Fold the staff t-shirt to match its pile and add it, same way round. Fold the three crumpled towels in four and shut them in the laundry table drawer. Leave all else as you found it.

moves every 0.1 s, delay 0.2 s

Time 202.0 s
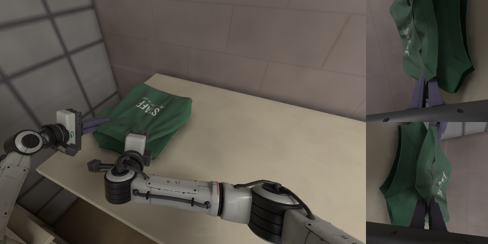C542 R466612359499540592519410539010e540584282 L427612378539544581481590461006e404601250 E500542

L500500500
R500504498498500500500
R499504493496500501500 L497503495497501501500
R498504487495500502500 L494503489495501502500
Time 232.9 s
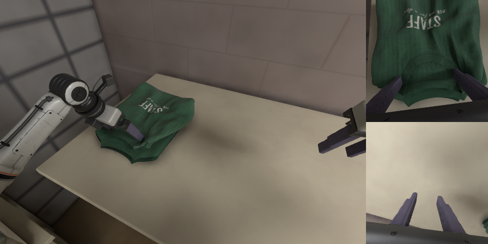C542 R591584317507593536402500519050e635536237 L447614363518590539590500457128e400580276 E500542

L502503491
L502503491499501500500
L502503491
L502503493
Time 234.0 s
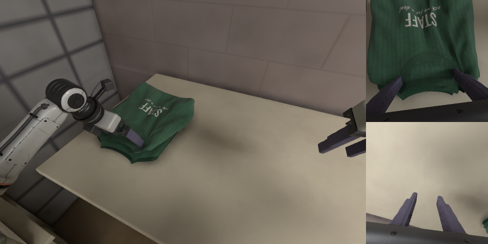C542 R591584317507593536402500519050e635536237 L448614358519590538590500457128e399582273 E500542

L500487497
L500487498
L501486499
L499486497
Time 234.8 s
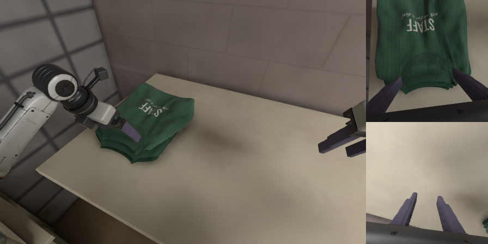C542 R591584317507593536402500519050e635536237 L445602353518591538590500456128e394577273 E500542

L476475474e472481484
L476475473e466471481
L476474473e468470479
L478476475e477478480
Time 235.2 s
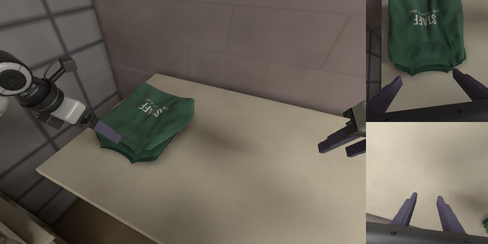C542 R591584317507593536402500519050e635536237 L434591341518591538590500456128e381569265 E500542

L486485485
hold
hold
hold
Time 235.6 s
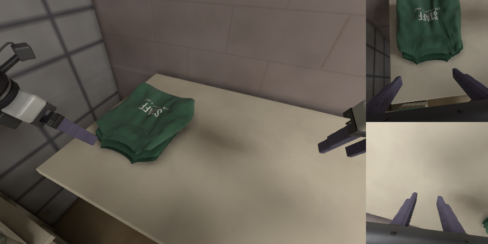C542 R591584317507593537402500519050e635536237 L427583333519591538590500456128e375564259 E500542

B499500500
B492500495
B480500488
B466501479
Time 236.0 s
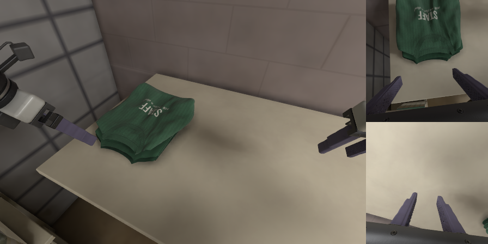C542 R591584317507593536402500519050e635536236 L427583333518591537590500456128e375564259 E500542

R501498497 B454501472
R501499498 B445501467
B441502465
L501500500 B442502465
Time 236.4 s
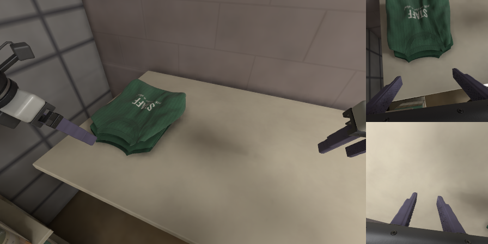C542 R592584317507593536402500519050e636536232 L427583333519591537590500456128e376564258 E500542

B446502467
L500500501 B453501472
B464501478
B478501486
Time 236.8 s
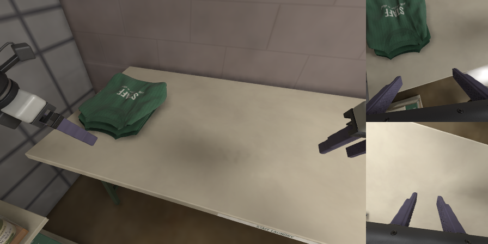C542 R592584317507593537402500519050e636536233 L427583333518591538590500456128e375564259 E500542

R499501502 L499502501 B491500494
B500500495
B502500487
B501500477
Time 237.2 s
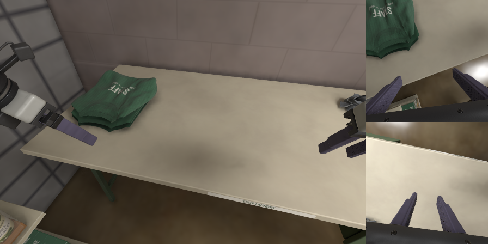C542 R591584317507593537402500519050e636536237 L427583333518591538590500456128e375564260 E500542

B499500467
L501499500 B499500458
R501500500500501500500 L501500501 B499500450
R501500500 B500500443
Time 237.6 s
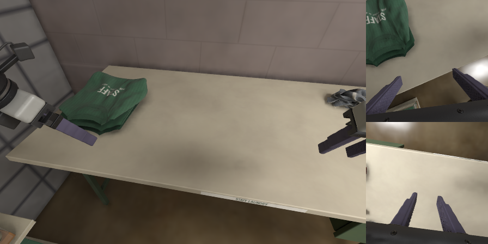C542 R592584317507593536402500519050e636536235 L427583333519591538590500456128e376564262 E500542

B500500437
B500500431
R500500499 B500500427
B500500424
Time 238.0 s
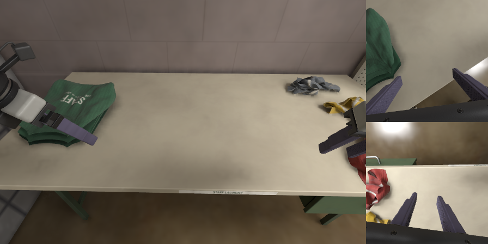C542 R592584317508593536402500520050e636536233 L427583333518591537590500456128e377564263 E500542

L501500500500501500500 B500500422
B500500420
B500500421
B500500423
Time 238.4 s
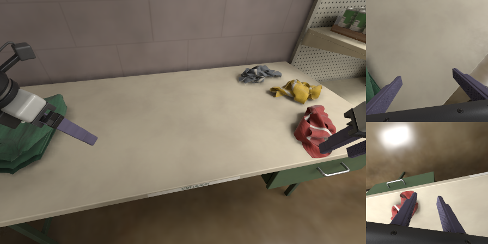C542 R592584317507593536402500520050e636536232 L428583333519591537590500455128e377564264 E500542

B500500425
B500500429
B500500434
L499500500 B500500440
